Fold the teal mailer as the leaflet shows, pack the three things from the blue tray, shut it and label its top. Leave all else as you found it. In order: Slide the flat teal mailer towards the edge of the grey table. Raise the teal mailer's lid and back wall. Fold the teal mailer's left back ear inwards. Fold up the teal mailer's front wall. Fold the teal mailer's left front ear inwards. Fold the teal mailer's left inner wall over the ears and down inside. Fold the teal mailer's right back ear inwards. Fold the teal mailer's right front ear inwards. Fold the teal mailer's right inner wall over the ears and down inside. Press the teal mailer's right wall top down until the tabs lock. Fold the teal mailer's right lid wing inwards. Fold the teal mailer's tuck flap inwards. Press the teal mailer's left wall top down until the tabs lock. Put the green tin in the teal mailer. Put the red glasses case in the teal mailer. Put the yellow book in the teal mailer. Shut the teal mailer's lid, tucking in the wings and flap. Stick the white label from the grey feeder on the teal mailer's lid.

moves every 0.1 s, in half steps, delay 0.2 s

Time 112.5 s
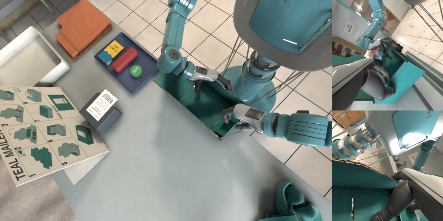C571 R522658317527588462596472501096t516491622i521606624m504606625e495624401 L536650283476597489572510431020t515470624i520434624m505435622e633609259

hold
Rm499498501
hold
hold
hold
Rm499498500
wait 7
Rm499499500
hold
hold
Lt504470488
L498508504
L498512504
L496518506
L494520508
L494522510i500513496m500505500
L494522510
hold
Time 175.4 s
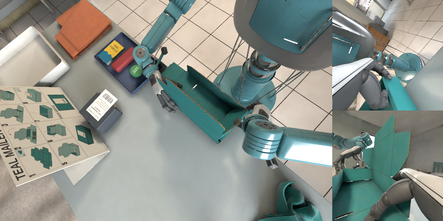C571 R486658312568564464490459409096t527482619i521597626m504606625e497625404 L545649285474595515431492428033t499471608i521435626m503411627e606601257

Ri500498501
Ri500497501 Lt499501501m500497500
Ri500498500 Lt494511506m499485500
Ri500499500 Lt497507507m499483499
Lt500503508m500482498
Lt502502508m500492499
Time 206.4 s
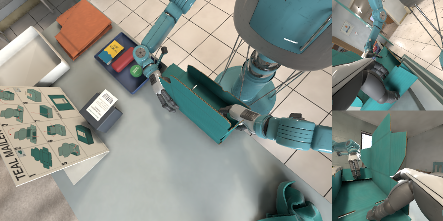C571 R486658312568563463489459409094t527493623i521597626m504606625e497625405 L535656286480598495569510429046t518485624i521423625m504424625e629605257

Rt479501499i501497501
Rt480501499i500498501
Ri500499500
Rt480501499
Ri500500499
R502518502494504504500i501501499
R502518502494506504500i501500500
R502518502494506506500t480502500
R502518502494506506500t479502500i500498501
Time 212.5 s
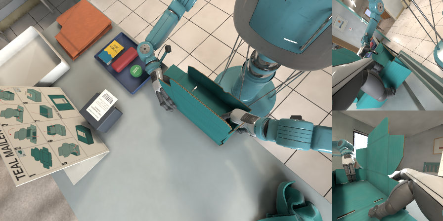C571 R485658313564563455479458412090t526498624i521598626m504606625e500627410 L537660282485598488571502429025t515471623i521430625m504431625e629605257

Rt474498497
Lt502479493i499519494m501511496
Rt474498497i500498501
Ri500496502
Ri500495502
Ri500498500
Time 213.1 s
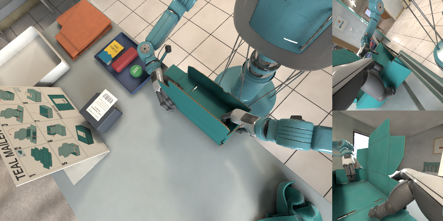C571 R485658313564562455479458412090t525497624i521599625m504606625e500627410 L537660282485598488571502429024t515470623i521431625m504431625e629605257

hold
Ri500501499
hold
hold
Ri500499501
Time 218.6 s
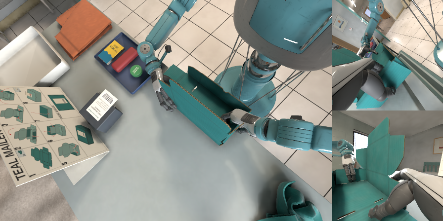C571 R485658313564562455479458412089t525497624i521597626m504606625e500627410 L537660282485598488571502429024t515470623i521431625m504431625e629605257

hold
Ri500498500
Ri500499500
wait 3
Ri500499500
Ri500499500
Ri501500500
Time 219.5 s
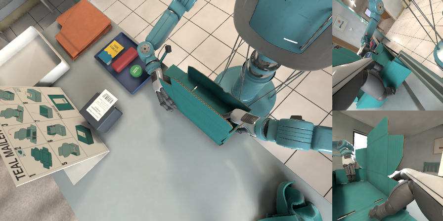C571 R485658313564562455479458412089t525497624i521596626m504606625e500627410 L537660282485598488571502429024t515470623i521431625m504431625e629605257

Ri501500500
Ri500499500
R498520502498500506500
R496520502500504504500
R494522502500506502500
R494522502500506500500t474498497
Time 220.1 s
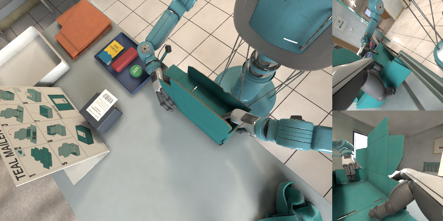C571 R485658313564563455479459411089t525497624i521596626m504606625e500627410 L537660282485598488571502429024t515470623i521431625m504431625e629605257

R496522502500504502500i500498501
hold
R498520502498500506500 L502506494
Ri500498500
L500508494
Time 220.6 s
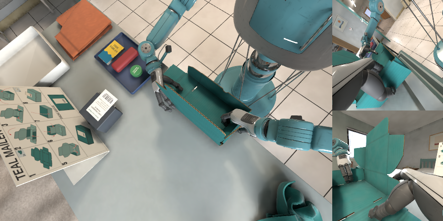C571 R485659313564562455473463411089t525497624i521596627m504606625e500627411 L537660282485598488571502429024t515470623i521431625m504431625e629605257

hold
Rt473499497i500498501 L502508496
hold
Ri500499501
Rt472499496i500501499
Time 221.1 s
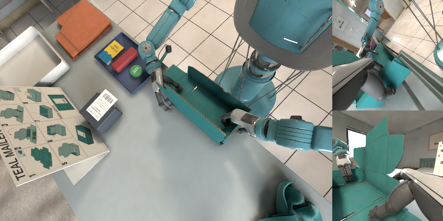C571 R485659313564562455473463411089t524497624i521595627m504606625e500627411 L537660282485598488571502429024t515470623i521431625m504432625e630605257

Ri501502499
Ri501502498
Rt475499497i501506498
Rt476499497i501508497
Ri501510496
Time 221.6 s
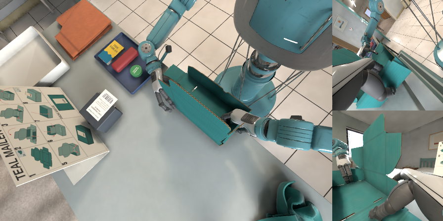C571 R485659313564562455472463411089t524496624i521594627m504606625e500627411 L537660282484598488571502429024t515470623i521431625m504432625e630605257

Rt477499497i500511496
Ri500510496
Rt478498498i500509496
Ri501508497
Rt478498498i501507497
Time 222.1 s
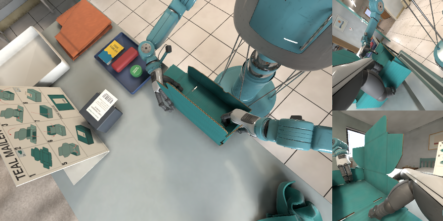C571 R485659313564562455473463411092t525497624i521603625m504606625e500627411 L537660282485598488571502429024t515470623i521431625m504432625e630605257

Rt479497497
Rt480497497
hold
Ri500503499
Rt480496498
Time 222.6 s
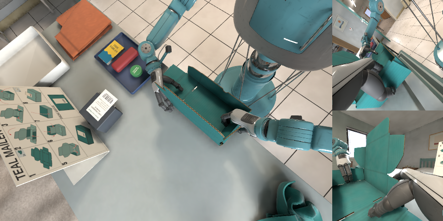C571 R484659313564562455473463411094t526497625i521607624m504606625e500627411 L537660282485598488571502429024t515470623i521431625m504432625e630605257

Rt481496498i500502499
Rt483495498
Rt484494497i500498500
Rt485493497i500497501
Rt486492497
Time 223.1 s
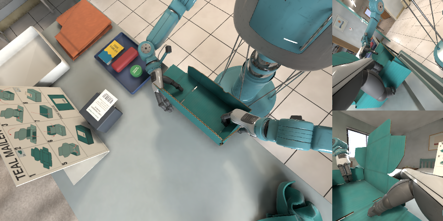C571 R484659313564562454473463411095t527498625i521609623m504606625e500627411 L537660282485598488571502429024t515470623i521431625m504432625e630605257

Rt487492497i500498501
Rt486491497
hold
Rt485491497
Rt485490496
hold
Rt485490496 Lt503480492m500512495
Ri500499500
Rt485490497
hold
Rt485491497i500501500 L502508494
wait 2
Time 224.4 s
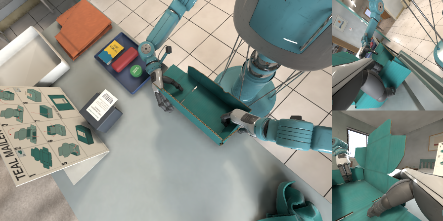C571 R484659312563562454473462411094t528497624i521605624m504606625e501627411 L537660282485598488571502429023t515470622i520431625m504432624e630605257

hold
Rt485490496
hold
Rt485489496
Rt485490497i500499500
Rt485491497
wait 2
Rt485490497
hold
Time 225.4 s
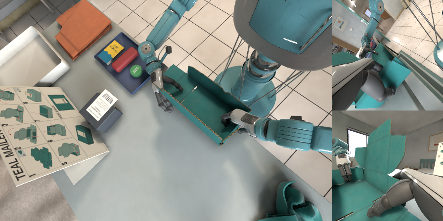C571 R484659312563562454473462411094t528497624i521605624m504606625e501627411 L537660282485598488571502429023t515470622i520431625m504432624e630605257

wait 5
Rt485489496
hold
Rt485488496
hold
Rt485488495
Rt485487495
hold
hold
Rt485488496
hold
Rt485487495
hold
Rt485486495
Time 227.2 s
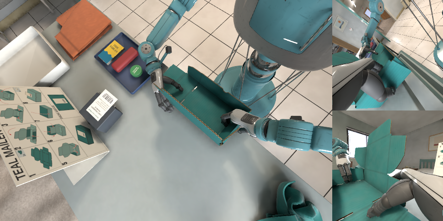C571 R484659312563562454473462412095t528496624i521605624m504606625e501627411 L537660282485598488571502429023t515470622i520431625m504432624e630605257

Rt485485494
Rt484483493
Rt484482492 Lt502481494m500511496
Rt484481492 L498506498t501491498i500509498m500505498
Rt484480491 L496502500t500501500i500499500m501500500
L496500502504500504500m500499500
Rt484481491 L496498502513504515500m500499500
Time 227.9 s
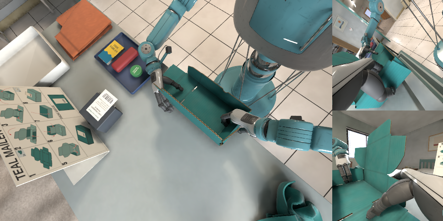C571 R484659312563562454473462412096t528493623i521605624m504606625e501627410 L537660282485598488571502429024t515471622i521431625m504432624e629605257

L500498500521506523500
Rt483484492 L504496496525506525500i500501500
Rt484485492 L506494494527506527500
Rt484486493 L504494494527508527500t500503501m500499500
L502496496519506521500t500500501i500503499m500501500
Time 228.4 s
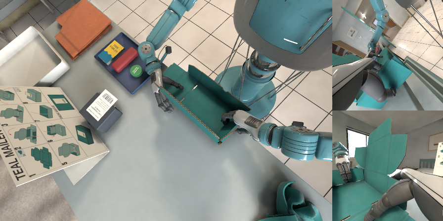C571 R484659312563562454473463411096t529486622i521605624m504606625e500627411 L537659282472596501567521428028t515473622i521429625m504430625e634606258

Rt484488494 Lt500496500i500506499m500502500
Rt485488494 Lt501492499i500506499m500503500
L500500500500500500500t500505501i501499500m500499500
Rt486489494 Lt499507502i501498501
Rt486490495 Lt499508502
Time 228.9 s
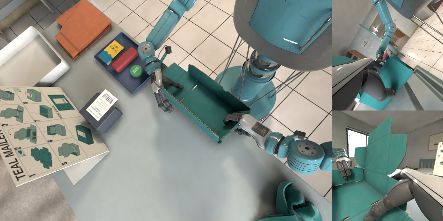C571 R484659312563562454473463411096t530483621i521605624m504606625e500627411 L537658282459590515560539430025t516471623i521431625m504431625e638609261

Rt486491496 Lt500503500
Rt485492496
Rt486492496 Lt500499500
Rt486493497 L500500502t500499500i499501500
Rt484494497
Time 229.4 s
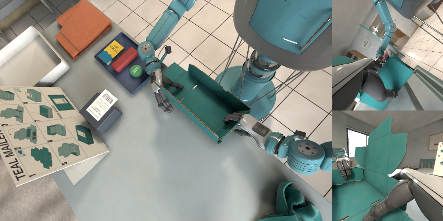C571 R484659312563562454473463411096t530483621i521605624m504606625e500627411 L537658282459590515560540430034t515478624i522428626m504429625e638609261

Rt483494497
Rt482495497 Li500502499
hold
Rt482497498 L498502502498500498500t500497500i500502499m500503500
Rt482497498 L494504506490500490500t500495500i500501500m500504500e487482483
Rt481498498 L492504510483500481500t500495500i500499500m500504500
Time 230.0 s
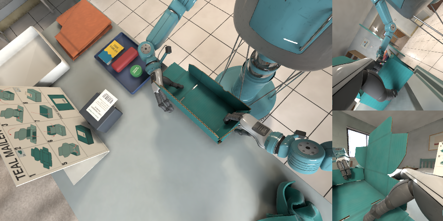C571 R484659312564562455473463411096t530484621i521605624m504606625e500627411 L537658282459590515560539430033t515477624i521429625m504429625e639609261

Rt480498498 L492504506479498479500t500499500m500499500
L494506504479496479500t500496499i500502500m500499500
Rt478498498 L496506502481494481500t501492498i500505499m500501499
Rt476499498 L496506500483494483500t501491498i500506499m500504499
L498506500487496485500i500505499
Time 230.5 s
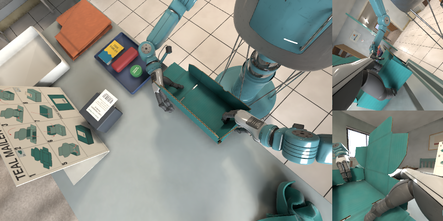C571 R485660312564562455473463411096t529485621i521605624m504606625e500627411 L537659283472596501565520427030t515474625i521428625m504430625e633604257

Rt476499498 L498504500487496487500
Rt475499498 L496506500489496487500t501493498i500504499
L496506500490498490500m500502500
Rt474499498 L498506498492498492500i500503500
L500506498
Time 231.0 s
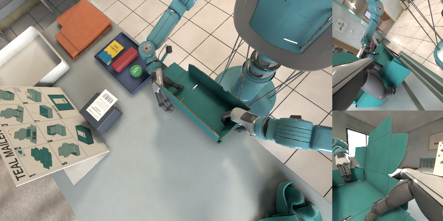C571 R485659313564562455472464411096t527486621i521605624m504606625e501627411 L537660283484598487570502428022t515470624i521433624m504433624e628603256

Rt473499497 Lt500495499
Rt472500497 Li500504499m500502500
Rt471500496
L498506498
Rt471501496
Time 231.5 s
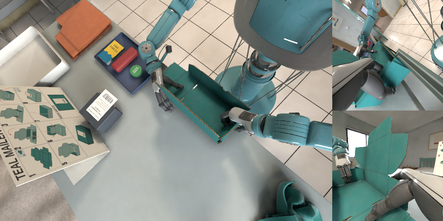C571 R485659313564562455472464411096t526485621i521605624m504606625e500627411 L537660283488598484570497429020t515469623i521433625m504434624e627603256

Rt472501497 Lt502486496i500509498m500505498
Rt472502497 Lt503475491i499516495m501509497
Rt472502496 L500504496500500498500t504472489i499518494m501510497
Rt476502497 Lt503472488i499517494m500509497
Li500517494m500510497
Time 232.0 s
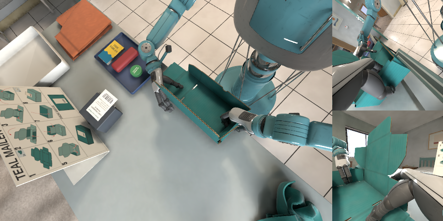C571 R485659313564562455472464411096t524484622i521605624m504606625e500627411 L537660282488598484570497429014t515466623i521437624m504437624e627603256

Rt477502497 L498502498i500517494
Rt478502498 Lt504474489
Rt479502498 Lm500509496
Rt480502498
Rt482502498
Rt482501498
Rt483501499
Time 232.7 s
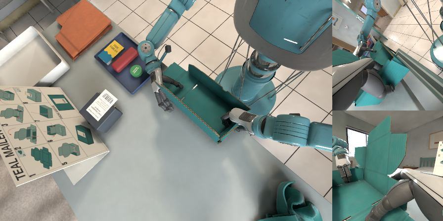C571 R484659313564563456473464411096t526485621i521605624m504606625e500627411 L538660282488598484570497429012t515465623i522437624m504437624e627603255

Rt484502499
Rt484502500 L500502498
Rt484502500
L500502496
Rt483502500
Lt503475489i499518493m501510495
Rt483502500 L500502498
hold
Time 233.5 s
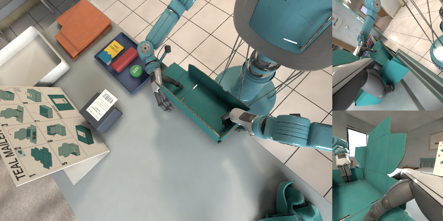C571 R484659313564563455473464411096t529486622i521605624m504606625e500627411 L538660282488598484570497429011t515464623i522437624m504437624e627603255

hold
R506516500494498506500t483503500
R506516500492496506500
R506514500492496508500 L500502498498500498500
R506514498492496508500 L498504500494500494500
L498504500492500492500
L498506502492500492500
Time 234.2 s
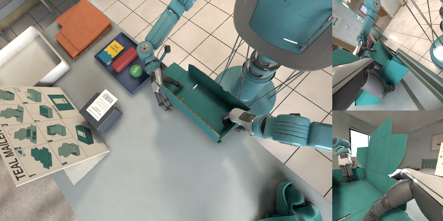C571 R484659313564563456476462411096t529486622i521605624m504606625e500627410 L538660282489598483570495429011t515464623i522437624m505437624e627603255

R504516500t483503501 L496508502490502492500
L496508502490502492500
R504518500496500504500 L498508502494500494500
R502520500498504502500t485503500 L498508500
R502522500498506500500t483504500
